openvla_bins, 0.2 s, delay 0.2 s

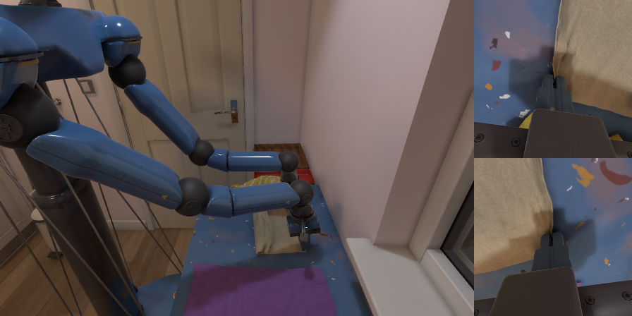R 227 292 830, 19 86 48, 98 -17 -8, 3. L 221 205 990, 17 86 48, -99 16 7, 3. Base. Camera 1504, -5 -87 -48

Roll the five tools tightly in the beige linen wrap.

128 128 128 128 128 128 6 128 128 128 128 128 127 9 128 128 128
